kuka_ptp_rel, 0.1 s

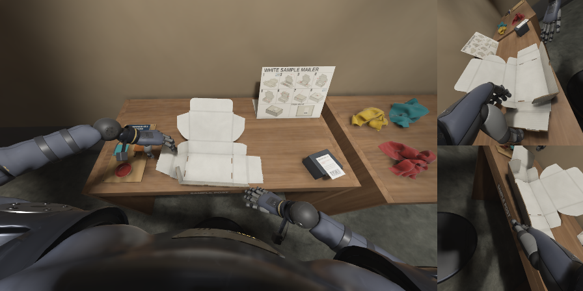R joints -11 53 -44 130 22 -54 7, 245 -168 38, -11 -14 -98, 61 77 -18, 27, tips 54 105 74, 27 140 101, 4 153 102, -17 145 97, -40 121 87. L joints 15 79 -40 116 90 -41 -35, 401 302 164, -1 0 -100, -54 84 1, 75, tips 15 -4 124, 21 -94 126, 4 -93 126, -12 -92 122, -28 -93 107. Torso joints 822. Base. Head 8 57. Camera 119 11 720, 53 8 -84, 14 -99 0

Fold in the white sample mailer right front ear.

R: PTP_REL {A1 0.01, A2 -0.06, A3 -0.03, A4 -0.06, A5 -0.06, A6 0.01, A7 -0.01}
R: GRIP(27.7)
R: SET_thumb({thumb_x 1.3, thumb_y -1.2, thumb_z 0.0})
L: PTP_REL {A1 1.68, A2 -4.18, A3 -0.99, A4 0.68, A5 -5.53, A6 -2.56, A7 4.75}
L: GRIP(71.5)
L: SET_thumb({thumb_x -0.1, thumb_y -3.6, thumb_z 0.0})
L: SET_index({index_x 0.0, index_y -1.4, index_z -0.1})
L: SET_middle({middle_x 0.0, middle_y -1.1, middle_z 0.0})
L: SET_little({little_x 0.0, little_y 1.6, little_z -0.1})
